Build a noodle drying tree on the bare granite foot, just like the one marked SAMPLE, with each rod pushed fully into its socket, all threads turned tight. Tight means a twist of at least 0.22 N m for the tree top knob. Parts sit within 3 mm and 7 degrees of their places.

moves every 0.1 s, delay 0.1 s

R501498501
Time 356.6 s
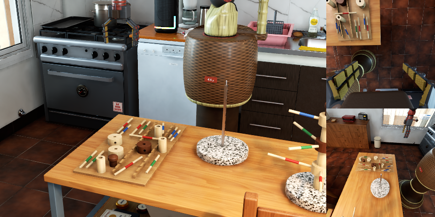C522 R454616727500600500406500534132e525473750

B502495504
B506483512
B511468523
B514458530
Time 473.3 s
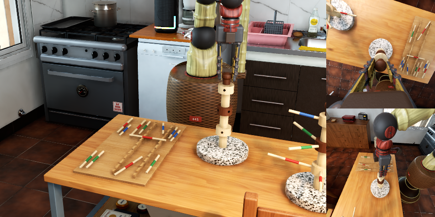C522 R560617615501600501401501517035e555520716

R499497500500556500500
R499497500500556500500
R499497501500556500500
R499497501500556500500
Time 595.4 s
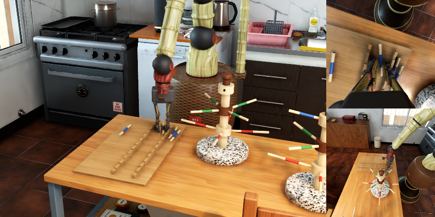C522 R502691662500600500600500498020e528534714

R500500501500500500490
hold
hold
hold
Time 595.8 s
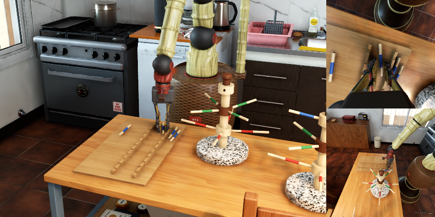C522 R502691662500600500600500498016e528534714

R500499501499500500487
hold
hold
Re500506500
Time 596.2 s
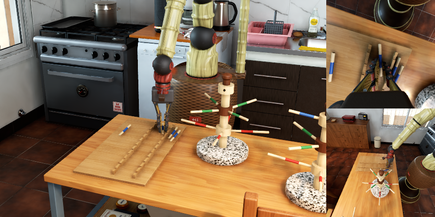C522 R502691662500600499600500498009e528534715

hold
hold
hold
hold
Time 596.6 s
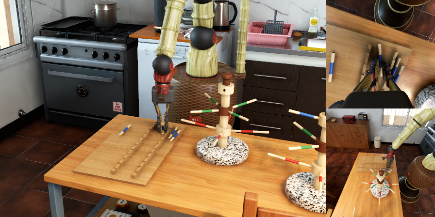C522 R502691662500600499600500498008e528535715

R500498501
R500492501
R501485500
R504472500500499500500
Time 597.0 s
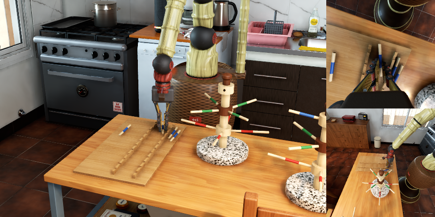C522 R502690662500600499600500498008e528534716

R510462501500497500500
R523458500500493500500
R537462500500490499500
R545465499500488499500
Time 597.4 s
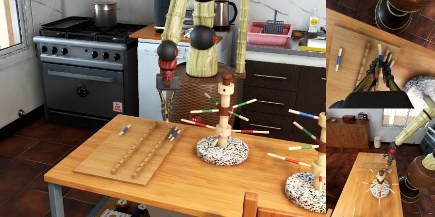C522 R509675662500600499600500505008e534527724

R546466499499488498500
R546466499499488498500
R546466500499487498500
R545466500499487498500
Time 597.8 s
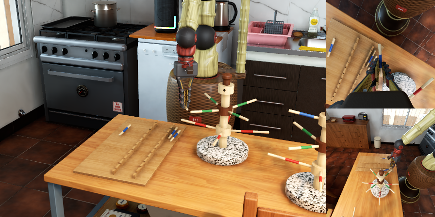C522 R525663661500600497598500519008e544519734

R545466500499488498500
R545466500499488498500
R546466499499487498500
R545466499499487498500
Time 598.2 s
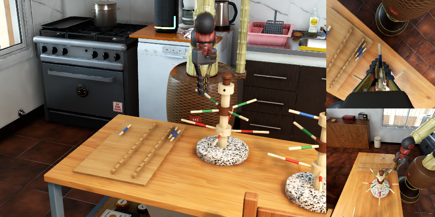C522 R547648661502600495592500539008e551515745

R545466499500487498500
R545466499500487498500
R546466498499487498500
R545467493499487498500
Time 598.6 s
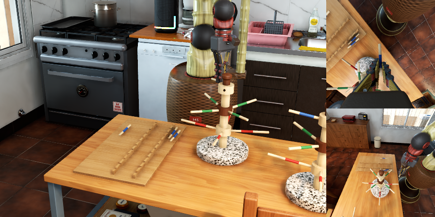C522 R565635660503600495584500555008e554512752

R543468487499486498500
R539472475499484497500
R534476465499483497500
R525483456499483498500
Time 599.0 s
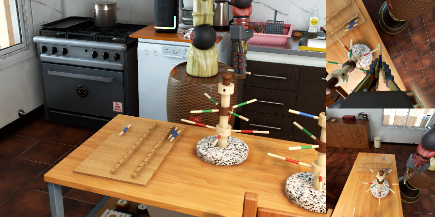C522 R581624654506600494572500569008e556511751

R518490450499484498500
R509496447498486498500
R503499446498487498500
R501500446498488498500
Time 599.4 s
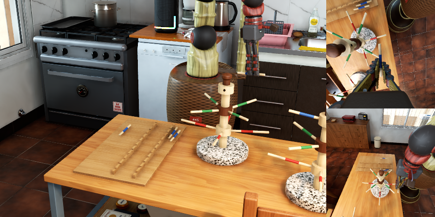C522 R589619631510599495553499585008e561514733

R500501446498488498500
R500502453498490499500
R499502462498491499500
R494504478498494499500
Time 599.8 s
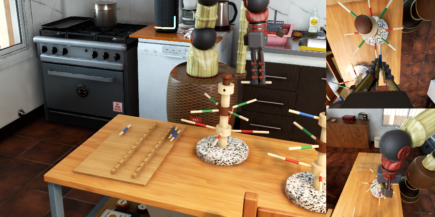C522 R589620611512599496540498592008e563522714

R489506492
R489505501
R492503503
R494502503
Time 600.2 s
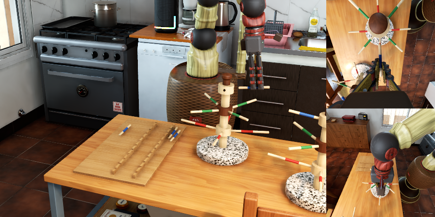C522 R586623605514599495535500594008e562525709

R496502502
hold
R498499502
hold
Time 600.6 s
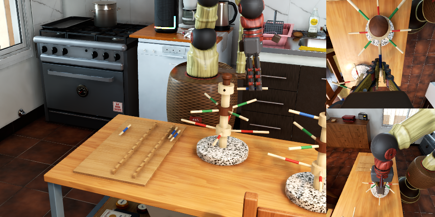C522 R585624606513599495535500594008e561525709

hold
hold
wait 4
R496498503
R493499504500499500500
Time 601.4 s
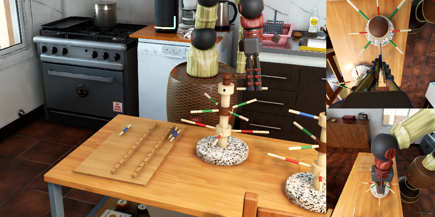C522 R584624606513599495535500594008e561525709

R492499505
R492499504
R491499504
R489500505
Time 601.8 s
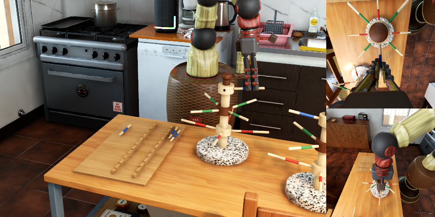C522 R582624607513599496534500594008e560524710

R488500505
R489499505
hold
hold
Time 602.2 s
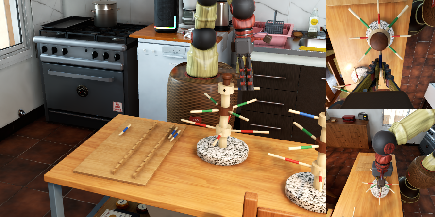C522 R578625608513599496534500594008e559523712

hold
hold
R497498502500500501512
hold
hold
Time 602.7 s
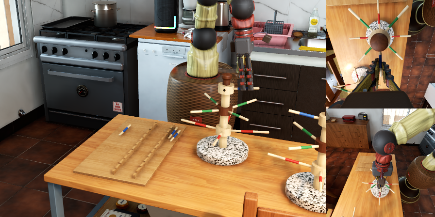C522 R578625608514599495534500594008e559523712

hold
R498498502500500500500
hold
hold
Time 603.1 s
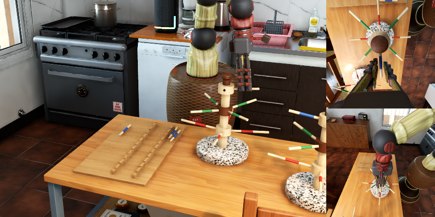C522 R577625609513599495535500594020e558523712

hold
R500495501
R500489501
R499480506500499500500
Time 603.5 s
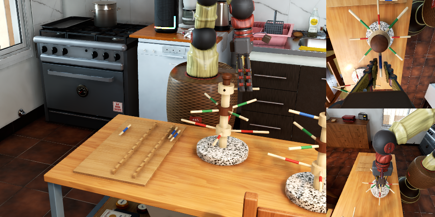C522 R577625609513599496534500594020e558523712

R497472516500496500500
R493471530500491501500
R488477544500487501500
R485485553500484502500
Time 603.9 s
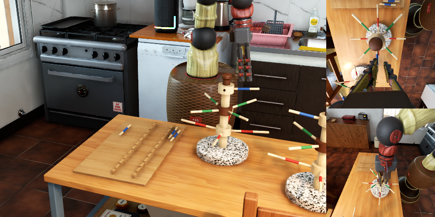C522 R576615614513599496529500596020e558519719

R483488555501483502500
R483488554501483502500
R482490554501483502500
R481494552501482502500
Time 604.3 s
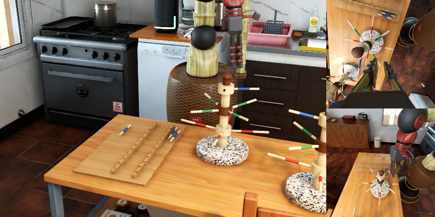C522 R570610636511599498506501600020e555512738

R478499548502481502500
R476506541501480502500
R474515532501480502500
R473523523501480502500
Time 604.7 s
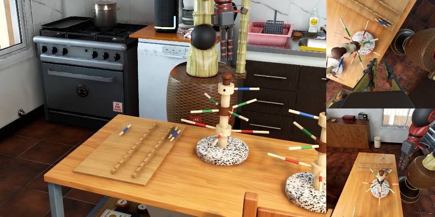C522 R563609654509600500483501598020e553509755

R471531515501481502500
R469538506500481502500
R469543499499482502500
R470545494499483502497
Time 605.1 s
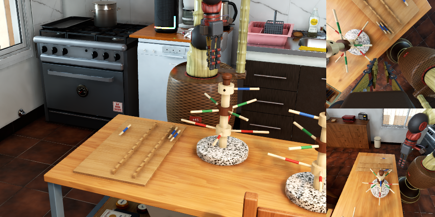C522 R551623662506600503453500588020e552511755

R470546491499483502500
R470546490498483502500
R471547490498483502500
R471547490498484502500
